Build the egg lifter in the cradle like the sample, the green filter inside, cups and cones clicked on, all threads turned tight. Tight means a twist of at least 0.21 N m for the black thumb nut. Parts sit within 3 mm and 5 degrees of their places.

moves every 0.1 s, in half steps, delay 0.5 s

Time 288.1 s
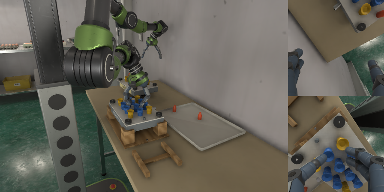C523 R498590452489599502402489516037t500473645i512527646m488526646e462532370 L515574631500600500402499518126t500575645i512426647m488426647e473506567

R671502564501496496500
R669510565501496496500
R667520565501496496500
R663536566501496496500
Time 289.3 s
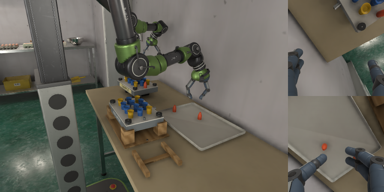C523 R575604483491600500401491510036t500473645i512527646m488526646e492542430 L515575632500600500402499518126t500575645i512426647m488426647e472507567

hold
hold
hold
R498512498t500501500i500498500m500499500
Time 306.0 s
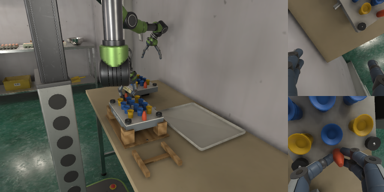C523 R476605496488599496404487473009t500488643i512516646m488513646e475545407 L515575632499600500402499518126t500575645i512426647m488426647e473506567

Rt500498500i500503500m500503500
R498498498500500500500t500497500i500504500m500504500
R498478498t500494501i500506500m500508500
R499454496500500500500t500492501i500504500
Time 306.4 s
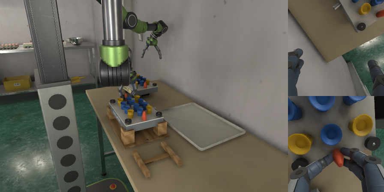C523 R476605496488599496404487474013t500486644i512517646m488514646e475545408 L515574632500600500402499518126t500575645i512426647m488426647e472506567

R501420496t500494501i500502500
R504400487500500498500
R517410450503500492500t500499501m500501501
R533438408504502487500
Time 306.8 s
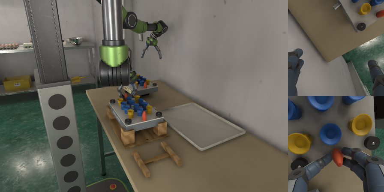C523 R476604496488599496404487474020t500482644i512521646m488518646e475545408 L515575632500600500402499518126t500575645i512426647m488426647e473506567

R542478382505502483500
R542510382505502483500
R533532410502502486500
R520542445
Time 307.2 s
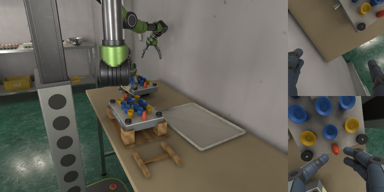C523 R477591495489599497404489474029t500476645i512523646m488523646e475544406 L515575632500600500402500518126t500575645i512426647m488426647e473506567

R509534475
R502520490500500498500
hold
hold
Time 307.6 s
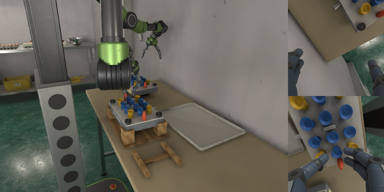C523 R484591476498600500403499475030t500476646i512523646m488523647e477540387 L515574631499600500402499518126t500575645i512426647m488426647e473506567

hold
hold
hold
Rt500504500i500496500m500495500
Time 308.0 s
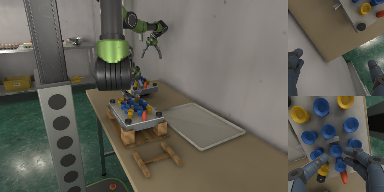C523 R485594474500600500403500475030t500476646i512523646m488523647e478539384 L515575632500600500402499518126t500575645i512426647m488426647e473506567

R498500500500502500500t500512500i500489500m500488500
Ri500489500
R498500500500500500500t500506500i500494500m500494499
Rt500503500i500495500m500496499
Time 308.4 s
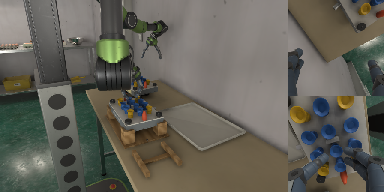C523 R485594474500600500403500475030t500476646i512523646m488523647e478539384 L515574632500600500402499518126t500575645i512426647m488426647e473506567

Rt500503499i500498500m500497499
Rt500509496i500494498m500493498
Rt500503499i500498500m500499500
Rt500498501
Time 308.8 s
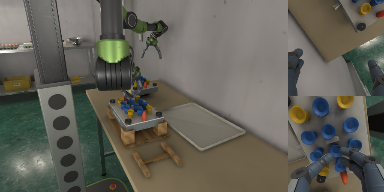C523 R485594474500600500403500475009t500487646i512514646m488513647e478539384 L515575632500600500402499518126t500575645i512426647m488426647e473506567

Ri500501501
R500510498
R500520498
R500526498
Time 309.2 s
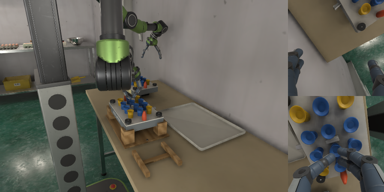C523 R485594474500600500403500475000t500493643i512510646m488508645e478539384 L515574632500600500402499518126t500575645i512426647m488426647e473506567

R498524498
R500516500
R502512498
R504510499t500501500
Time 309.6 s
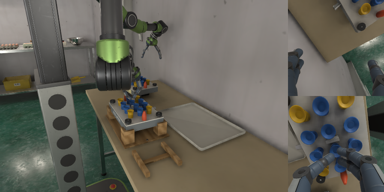C523 R485596474500600500403500475005t500488645i512510646m488510646e478539384 L515575632500600500402499518126t500575645i512426647m488426647e473506567

R504510499
R502514498
R500520498i500500501m500500501
R500526498
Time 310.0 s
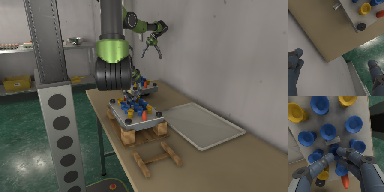C523 R485598474500600500403500475005t500488645i512510646m488510646e478539384 L515574632500600500402499518126t500575645i512426647m488426647e473506567

R500530498
R500530498t500502500i500499500m500498500
R500528498t500506498i500495499m500495499
R500514498t500510496i500492497m500492497
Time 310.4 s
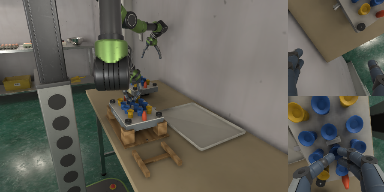C523 R485598474500600500403500475005t500489645i512511646m488511646e477539384 L515574632500600500402500518126t500575645i512426647m488426647e473506567

R500498498t500513494i500489496m500489496
R503482496500500498500t500510495
R503468496t500492504i500505503m500504503
R497470495t500491504i500506503
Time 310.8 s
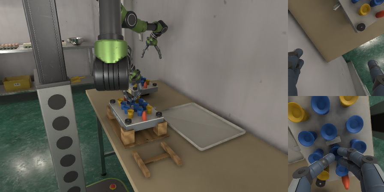C523 R485598475500600500403500475003t500490644i512511645m488511646e477539384 L515574631500600500402500518126t500575645i512426647m488426647e473506567

hold
Ri500502501
R498498498m500501500
hold
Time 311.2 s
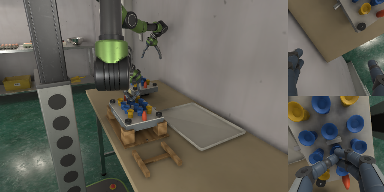C523 R486596475500600500403500475000t500494643i512507645m488507645e477540384 L515575632499600500402499518126t500575645i512426647m488426647e473506567

hold
R499478496t500494500i500506500m500506500
R496454487t500485500i500514500m500515500
R490426464t500483500i500517500m500517500
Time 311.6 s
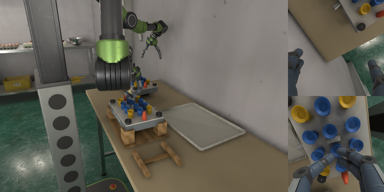C523 R485594474500600500403500475004t500489645i512510646m488510647e477539384 L515574632500600500402499518126t500575645i512426647m488426647e473506567

R484412434
R477420402t500494500
R474440384
R477464390
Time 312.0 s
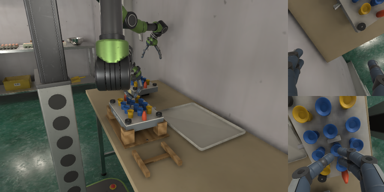C523 R486592474500600500403500475015t500483645i512515647m488515647e477539383 L515575632499600500402499518126t500575645i512426647m488426647e473506567

R482482411
R488492445
hold
hold
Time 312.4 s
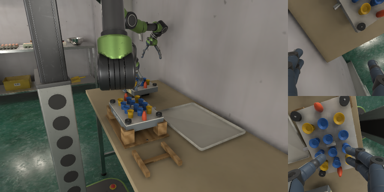C523 R483579461500600501403500475039t500471645i512528647m488528647e484534373 L515575632500600500402500518126t500575645i512426647m488426647e473506567

hold
hold
L496498497
hold
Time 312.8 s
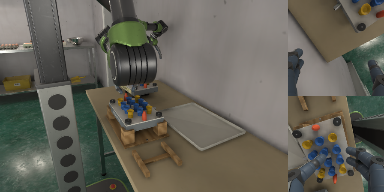C523 R481577450500600501403500475040t500471645i512528647m488528647e493527365 L515574631499600500402499518126t500575645i512426647m488426647e473506567

hold
hold
hold
hold
hold
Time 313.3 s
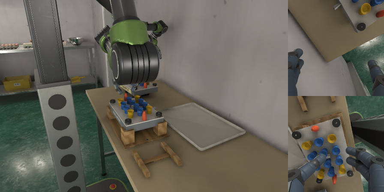C523 R480577450500600500403500475040t500471645i512528647m488528647e493527365 L515574632500600500402499518126t500575645i512426647m488426647e473506567

hold
hold
R498500498
hold
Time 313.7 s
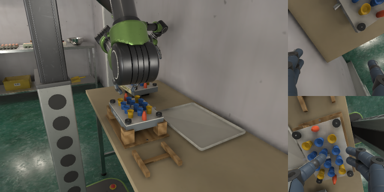C523 R481577450500600500403500475040t500471645i512528647m488528647e493527365 L515574632499600500402499518126t500575645i512426647m488426647e473506567

hold
hold
hold
hold
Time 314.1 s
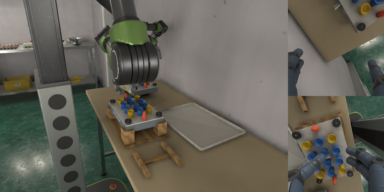C523 R481577450500600500403500475040t500471645i512528647m488528647e493527365 L515574632499600500402499518126t500575645i512426647m488426647e473506567

done
